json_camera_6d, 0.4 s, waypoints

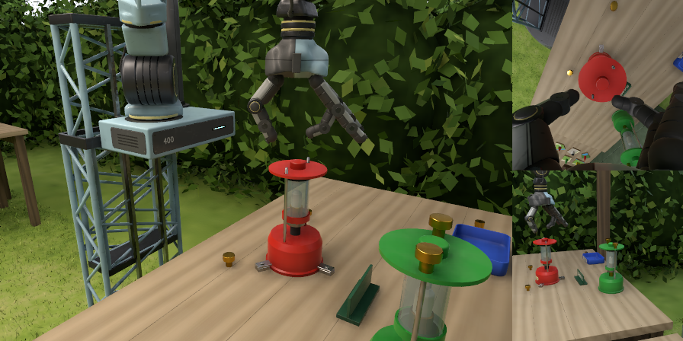R 72 -68 693, -1 95 32, 99 4 -10, 54, tips 0 -44 170, 30 125 157, 0 33 160, -30 121 160. Camera 426, 0 -95 -31
{"arm": {"position": [0.072, -0.068, 0.693], "rotation": [0.107, -0.314, 0.943, 0.994, 0.041, -0.099], "gripper": 0.054, "thumb": [0.000, -0.044, 0.170], "index": [0.030, 0.125, 0.157], "middle": [0.000, 0.033, 0.160], "ring": [-0.030, 0.121, 0.160]}}

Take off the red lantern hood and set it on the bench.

{"arm": {"position": [0.082, -0.050, 0.700], "rotation": [0.295, -0.298, 0.908, 0.956, 0.093, -0.280], "gripper": 0.046, "thumb": [0.000, -0.037, 0.159], "index": [0.030, 0.125, 0.157], "middle": [0.000, 0.033, 0.160], "ring": [-0.030, 0.125, 0.157]}}
